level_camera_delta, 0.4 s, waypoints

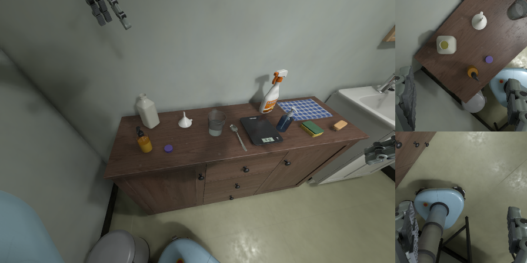R 453 283 145, 0 100 0, 82 0 -58, 104. L -253 88 542, 15 97 20, 78 1 -62, 104. Camera 1382, 0 73 69, 100 0 0

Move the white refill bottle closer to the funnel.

R500500500500500500500 L430553570517503494500
